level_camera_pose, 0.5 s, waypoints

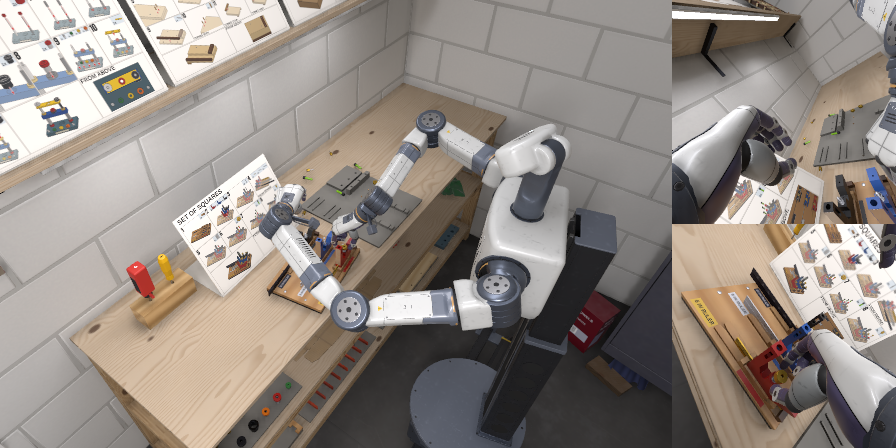R 20 1161 1083, 1 100 1, -100 1 3, 14, tips 15 27 124, 15 67 125, 6 44 73, -9 40 64, -21 39 58. L -116 989 1108, 11 82 57, -16 58 -80, 18, tips 15 -31 124, 21 -64 125, 4 -63 125, -12 -64 122, -27 -66 110. Base. Camera 1253, 0 70 72, 100 1 0
R505790521501600501400501503014t500500500i500500500m500500500r500500500l500500500 L471747527511582557484558420018t500500500i500500500m500500500r500500500l500500500 B500500500

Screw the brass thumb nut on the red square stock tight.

R505790521500600500404500472006t500506500i500493500m500500501r500500502l500500501 Li500499500
